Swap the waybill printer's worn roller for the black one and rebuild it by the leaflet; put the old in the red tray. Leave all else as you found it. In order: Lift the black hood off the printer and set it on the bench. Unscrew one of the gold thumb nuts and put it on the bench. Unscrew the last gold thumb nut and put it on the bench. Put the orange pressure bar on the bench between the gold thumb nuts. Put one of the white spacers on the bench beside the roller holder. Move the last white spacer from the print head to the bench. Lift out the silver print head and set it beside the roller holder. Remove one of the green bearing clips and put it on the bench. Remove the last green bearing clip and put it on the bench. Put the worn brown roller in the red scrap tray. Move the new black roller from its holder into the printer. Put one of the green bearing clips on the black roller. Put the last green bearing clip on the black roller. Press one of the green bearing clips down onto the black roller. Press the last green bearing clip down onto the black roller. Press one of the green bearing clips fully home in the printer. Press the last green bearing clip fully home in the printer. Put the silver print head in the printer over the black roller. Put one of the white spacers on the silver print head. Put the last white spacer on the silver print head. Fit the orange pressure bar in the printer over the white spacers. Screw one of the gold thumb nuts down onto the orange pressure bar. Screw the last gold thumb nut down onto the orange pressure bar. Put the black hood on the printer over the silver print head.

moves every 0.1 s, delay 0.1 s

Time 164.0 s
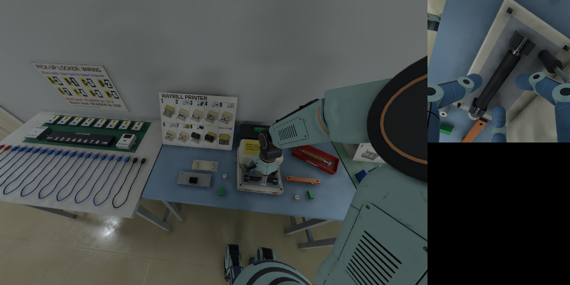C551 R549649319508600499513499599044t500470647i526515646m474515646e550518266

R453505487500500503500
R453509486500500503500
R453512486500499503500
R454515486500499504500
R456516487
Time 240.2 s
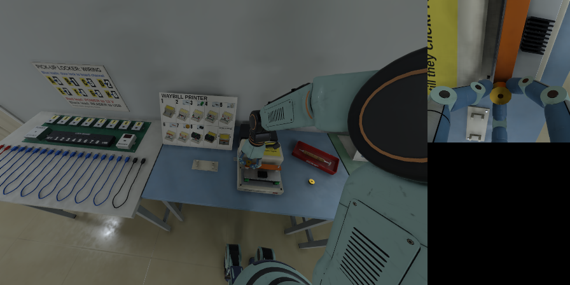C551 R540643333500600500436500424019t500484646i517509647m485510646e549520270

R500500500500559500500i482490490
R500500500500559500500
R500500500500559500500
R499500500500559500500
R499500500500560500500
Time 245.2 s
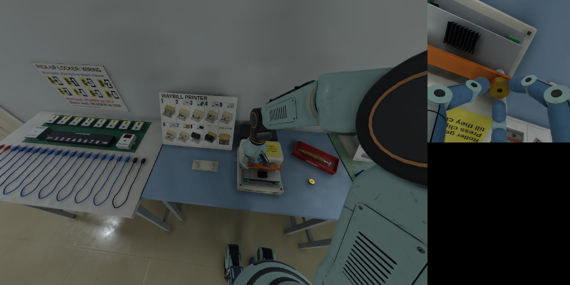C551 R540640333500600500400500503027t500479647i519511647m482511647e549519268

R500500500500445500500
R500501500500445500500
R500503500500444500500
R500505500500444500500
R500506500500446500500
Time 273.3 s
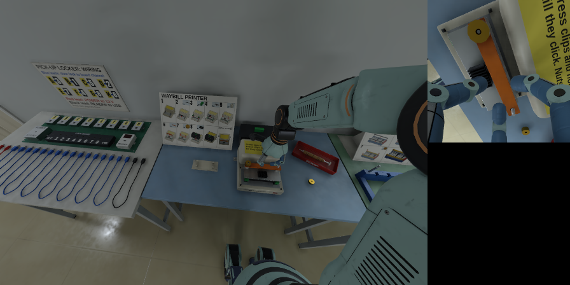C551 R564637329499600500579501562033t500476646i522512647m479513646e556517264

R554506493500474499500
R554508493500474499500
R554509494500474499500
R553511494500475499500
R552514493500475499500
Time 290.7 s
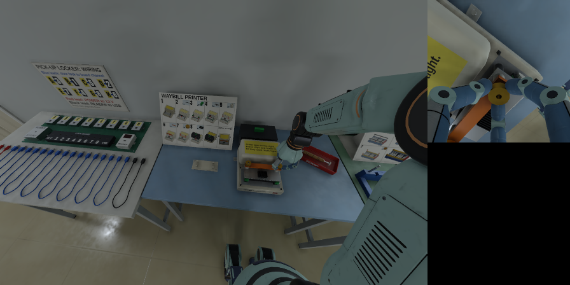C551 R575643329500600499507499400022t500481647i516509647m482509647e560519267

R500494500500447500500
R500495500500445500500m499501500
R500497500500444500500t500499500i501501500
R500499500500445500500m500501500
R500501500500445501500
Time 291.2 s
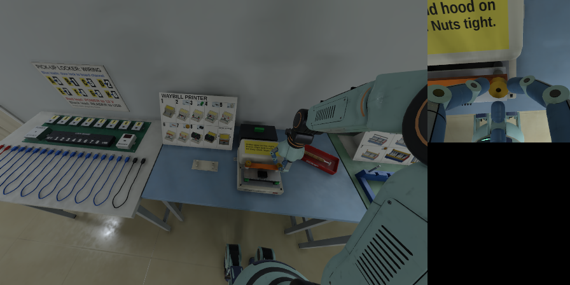C551 R575640329501600500588499452027t500479646i518510646m481510647e560518266

R500501500500444501500
R501500500500445500500
R500500500500445500500
R500500500500445500500
R500500500500445500500
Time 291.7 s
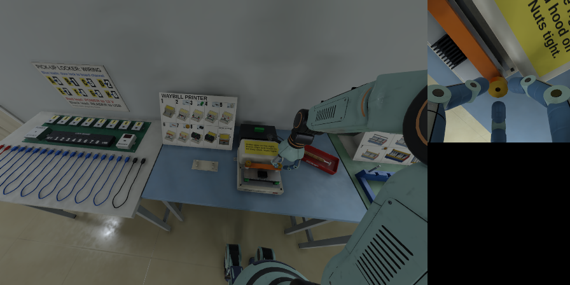C551 R575640329500600500586500551027t500478646i518510646m481511646e560518266

R500500500500445500500
R500500500499445500500
R500500500499445500500
R500500500500445500500
R500500500500445500500
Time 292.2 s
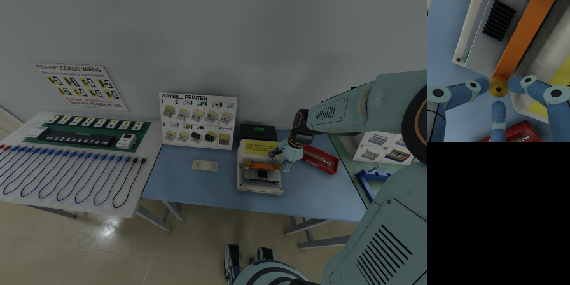C551 R575640329500600500500500600027t500478646i518510646m481511646e560518266

R500500500500445500500
R500500500500445500500
R500500500500445500500
R500500500500445500500
R500500500500445500500
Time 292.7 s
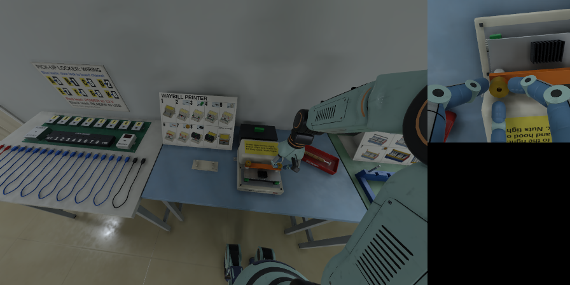C551 R575640329500600500414500551027t500478646i518510646m481511646e560518266

R500500500500445500500
R500500500499445500500
R500503500500444500500
R500506500500445500500
R500506500500446500500
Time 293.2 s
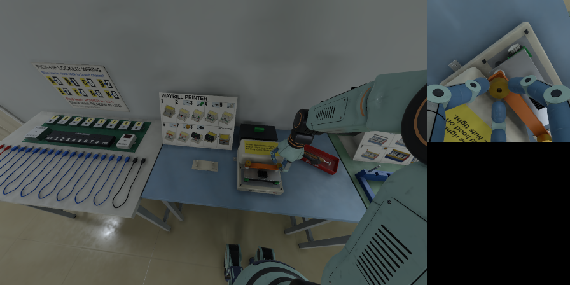C551 R575641329500600500413500451027t500478646i518510646m481511646e560519267

R500505500500449500500
R500503500500468500500
R500501500500488500500
hold
hold
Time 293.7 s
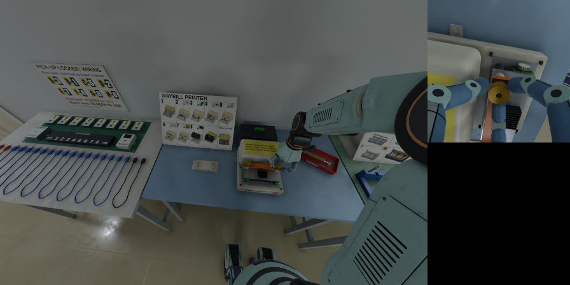C551 R575643329500600500456500410027t500478646i518510646m481511646e560519268

R500500500500502500500t500504500i496498500m504498500
R500500500500507500500
R500500500500527500500t500504500m504498500
R500500500500548500500t500501500i499500500m501499500
R500500500500558500500t500506497i492497496m507495496
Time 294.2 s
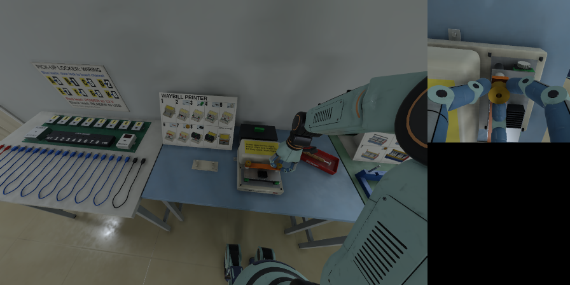C551 R575643329500600500432500426022t500481647i517509647m483510647e560519268

R500500500500560500500t500511495i485493492m513491492
R500500500500559500500t500513494i481491490m517489490
R500500501500559499500t500512494i482492490
R500499501500560499500
R500499501500559500500
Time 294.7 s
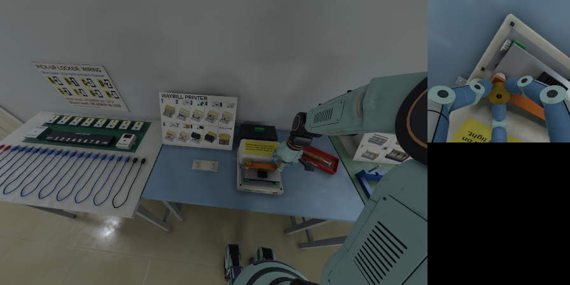C551 R575643328500600500404500528019t500483646i516507646m485510646e560519268

R500499501500559500500i482494491
R500499501500559500500
R501499501501560500500
R501499501501560500500
R501499501500560500500
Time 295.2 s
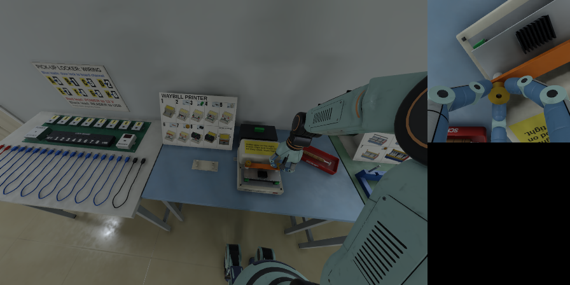C551 R575643328500600500483500599019t500483646i516507646m485509646e560519268

R501499501500560500500
R501499501500559500500
R501499500500559500500
R501499500500559500500
R501499500500559499500i481495491m515490491
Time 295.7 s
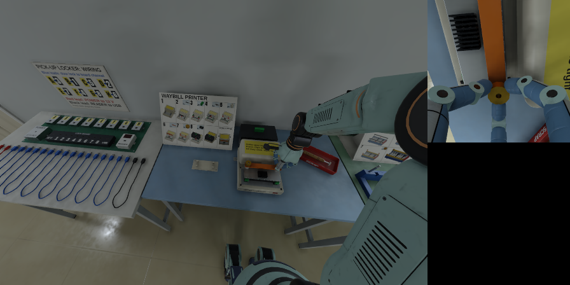C551 R574643328500600500582500558019t500483646i516507646m485509646e560519268

R501499500500559499500
R501499500500559500500
R501499500500560500500
R501499499500560500500
R500499499500559500500
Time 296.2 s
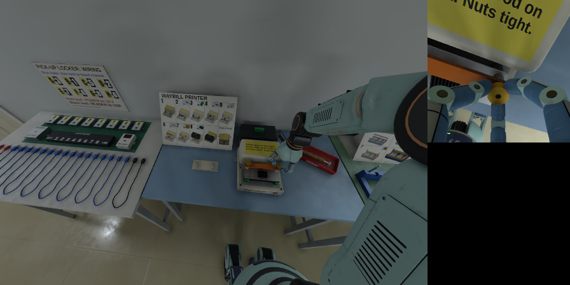C551 R575643329500600500588500452019t500483646i515508646m484508646e560519268

R500499499500559499500
R500499499500559499500
R500499500500555500500
R500499500500534500500
R500499500500513500500
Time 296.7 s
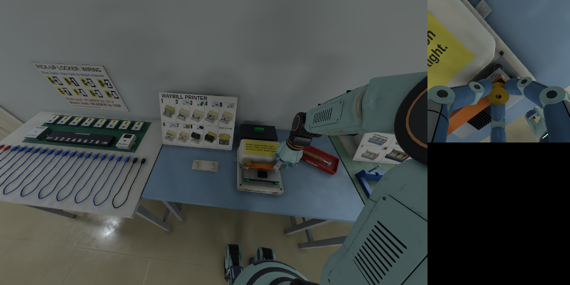C551 R575643329500600500503500400019t500483646i514508646m483509646e560519268

Rt500509496i486496493m515492493
Rt500507497i488497494m512493494
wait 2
R499499500
R499498500
hold
Rt500509496i486495493m514493493
Rt500510495i484494492m516492491
Rt500512494i483493490m518491490
R499498500500499500500t500506498i491496496m509495496
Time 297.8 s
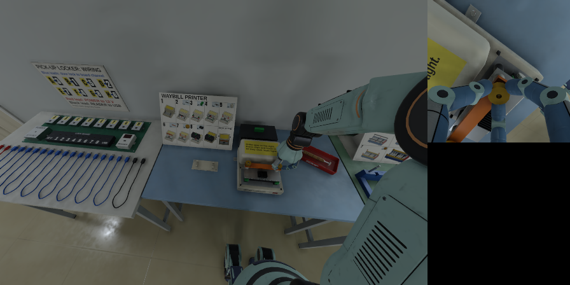C551 R575643329500600500498500400019t500483646i515509646m484509646e560519268

R499497500500498500500t500499500i500500501m499500500
R499496499500484500500t500497500i502501500m498501500
R499494499500461500500m498501500
R500493500500446500500i501501499
R500494500500442500500
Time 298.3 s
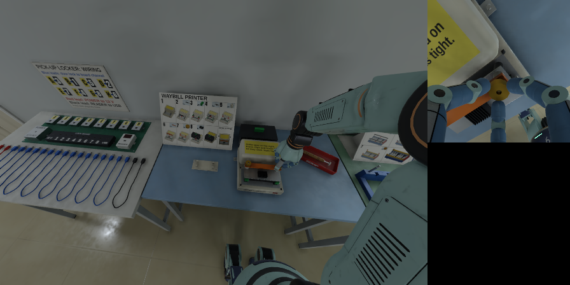C551 R574641329500600500547500412024t500480646i517510646m482510647e560519267

R500497500500441500500t500499500i501501500
R500499500500440500500t500498501i502501500m499501500
R501500500500440500500
R501500500499441500500
R500500500499442500500
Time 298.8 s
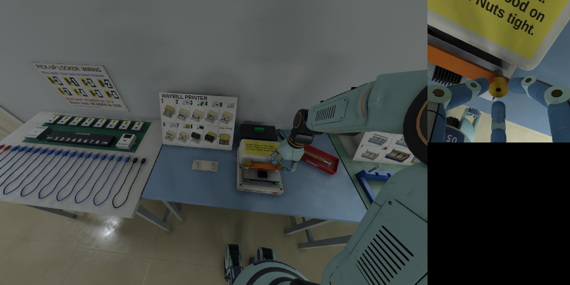C551 R575640329501600500600499503028t500478647i519511646m481511647e560518266

R500500500500441501500
R500500500500440501500
R500500500500441500500
R500500500500441500500
R500500500500441500500
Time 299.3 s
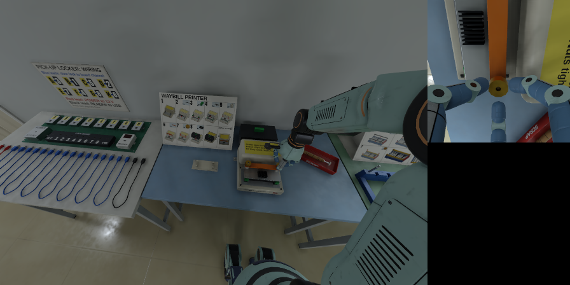C551 R575640329500600500541500591028t500478647i519511646m480511647e560518266

R500500500500441500500
R500500500500440500500
R500500500499440500500
R500500500499441500500
R500500500500441500500
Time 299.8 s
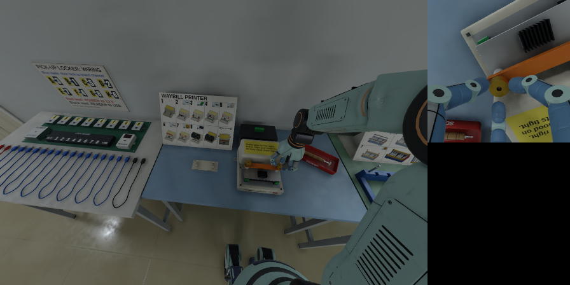C551 R575640329500600499436500577028t500478647i519511646m480511647e560518266

R500500500500441500500
R500500500500440500500
R500500500500441500500
R500502500500441500500
R500504500500441500500
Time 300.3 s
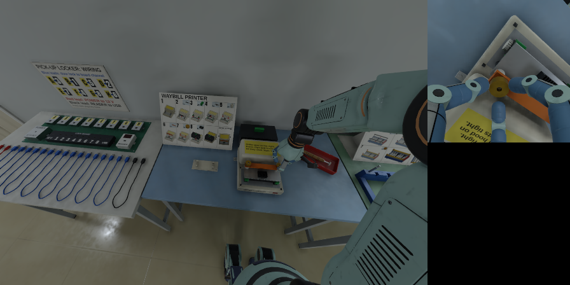C551 R575640329500600500403500476028t500478647i519511646m480511647e560518266

R500506500500441500500
R500506500500441500500
R500505500500454500500
R500502500500477500500
hold
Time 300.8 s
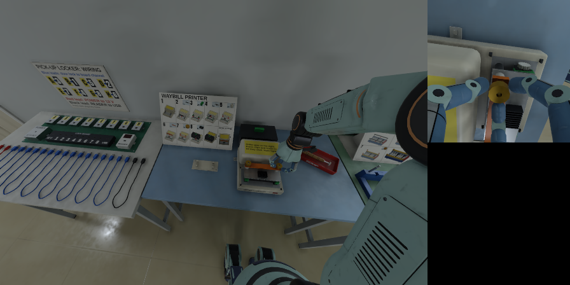C551 R575643329500600500455500410028t500478647i519511646m480511647e560519268

hold
hold
R500500500500502500500t500505500i497498500m504498500
R500500500500507500500
R500500500500527500500t500505500i497498501m504498500
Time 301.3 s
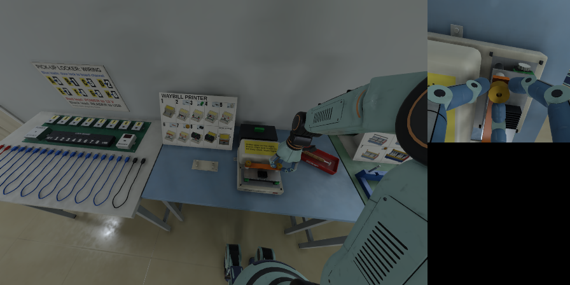C551 R575643329500600500452500412023t500481647i517510646m482510647e560519268

R500500500500548500500t500500499i497498501m501500500
R500500500500558500500t500504498i497499498m503498498
R500500500500559500500t500509496i489495494m510494495
R500500500500559500500t500514494i483493490m516489491
R499500500500560500500t500514494i481492490m517488490
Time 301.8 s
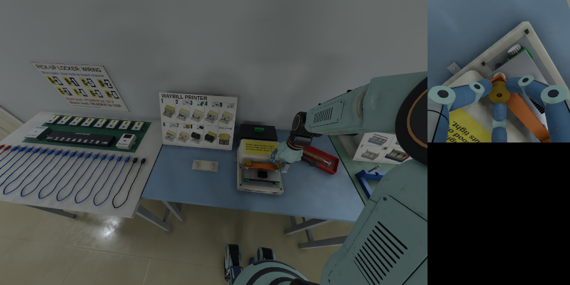C551 R575643328500600500400500494020t500483646i517508646m485510646e560519268

R499499500500560500500
R499499501500559500500
R500499501500559500500i482494490
R500499501500559500500
R500499501500560500500
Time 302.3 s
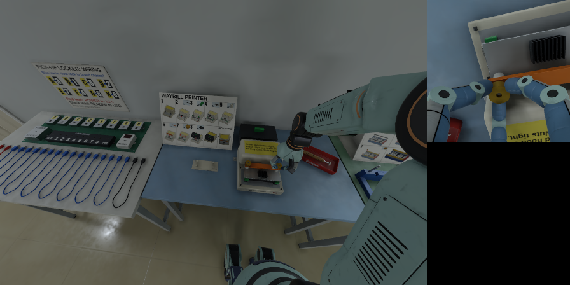C551 R575643328500600500451500587019t500484646i516508646m485509646e560519268

R500499501500560500500
R500499501500560500500
R501499501500559500500
R501499501501559500500
R501499501501559499500
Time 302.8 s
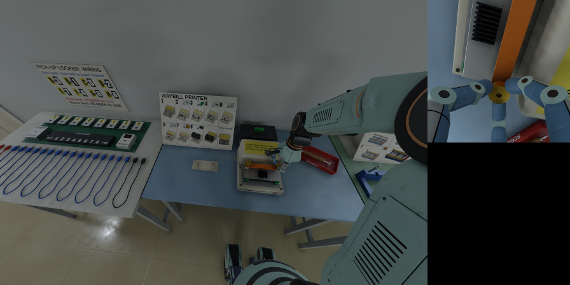C551 R574643328500600500558500582019t500483646i516508646m484509646e560519268

R501499501500559499500i482495491
R501499500500559500500
R501499500501559500500
R501499500500560500500
R501499500500560500500
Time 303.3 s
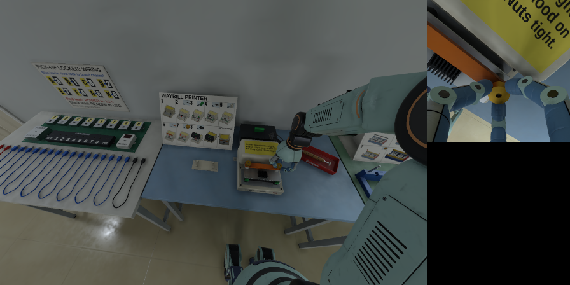C551 R574643329500600500599500484019t500484646i516508646m484509646e560519268

R501499500500559499500
R501499499500560499500
R500499499500560500500
R500499499500559500500
R500499499500555499500
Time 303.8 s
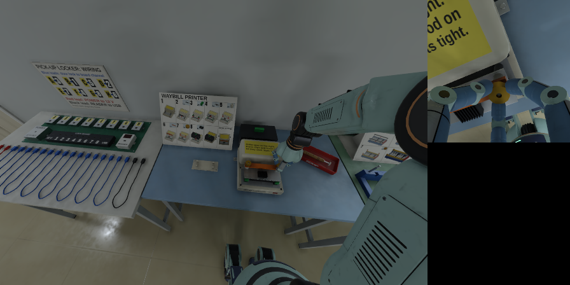C551 R575643329500600500529500404019t500484646i515508646m484509646e560519268

R500499499500535499500
hold
R499499500500502500500
hold
hold
